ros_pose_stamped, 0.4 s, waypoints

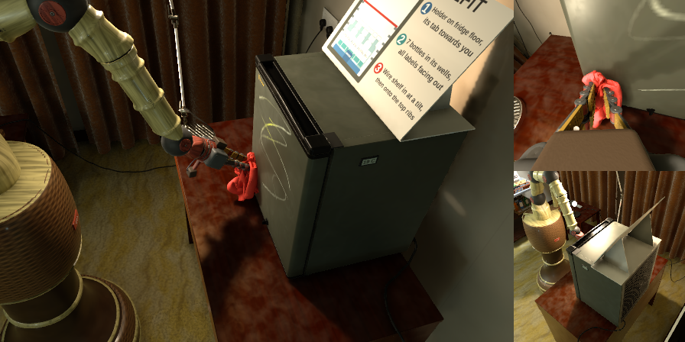R 717 86 912, 70 29 -65, 39 -92 0, 15. Base. Camera 561 -840 1780, 15 71 -69, 98 -17 5
pose: {position: {x: 0.7167, y: 0.0862, z: 0.9119}, orientation: {x: -0.890, y: -0.180, z: -0.410, w: 0.081}}
gripper: {position: 0.0147}
base: {forward: 0.0000, left: 0.0000, turn_left: 0.000}

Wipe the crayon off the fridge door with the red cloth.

pose: {position: {x: 0.7327, y: -0.0110, z: 0.9181}, orientation: {x: -0.889, y: -0.180, z: -0.414, w: 0.080}}
gripper: {position: 0.0084}
